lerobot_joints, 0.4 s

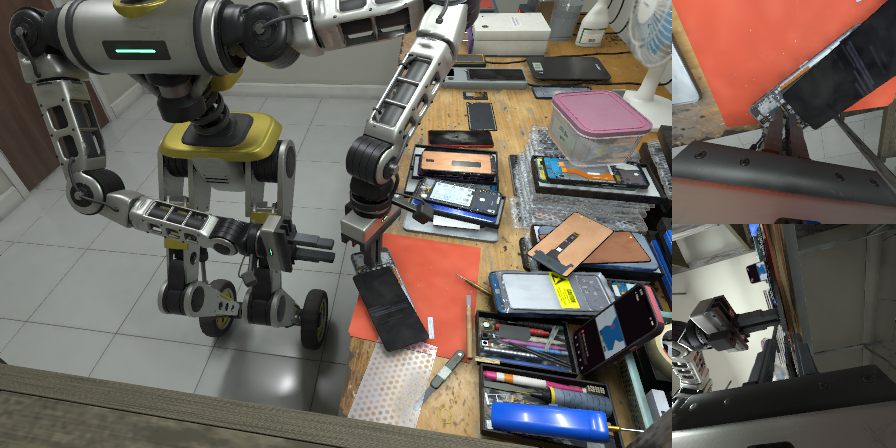R joints 29 -9 -94 69 -144 -12 -96, 226 328 758, 7 100 0, 0 0 -100, 26. L joints 31 104 -64 127 80 -57 92, 248 416 776, 0 0 -100, 89 -46 0, 6. Torso joints 338. Camera 751 473 1328, -72 -17 -68, -17 98 -6
{"right_j1.pos": 28.6, "right_j2.pos": -8.9, "right_j3.pos": -93.5, "right_j4.pos": 69.5, "right_j5.pos": -144.4, "right_j6.pos": -11.8, "right_j7.pos": -95.8, "right_grip.pos": 23, "left_j1.pos": 31.1, "left_j2.pos": 104.2, "left_j3.pos": -64.0, "left_j4.pos": 127.1, "left_j5.pos": 79.9, "left_j6.pos": -57.4, "left_j7.pos": 91.6, "left_grip.pos": 6, "t1.pos": 337.5}

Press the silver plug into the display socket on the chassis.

{"right_j1.pos": 28.6, "right_j2.pos": -8.9, "right_j3.pos": -93.5, "right_j4.pos": 69.5, "right_j5.pos": -144.4, "right_j6.pos": -11.8, "right_j7.pos": -95.8, "right_grip.pos": 23, "left_j1.pos": 31.4, "left_j2.pos": 104.3, "left_j3.pos": -64.2, "left_j4.pos": 126.1, "left_j5.pos": 80.7, "left_j6.pos": -57.3, "left_j7.pos": 106.6, "left_grip.pos": 5, "t1.pos": 337.5}
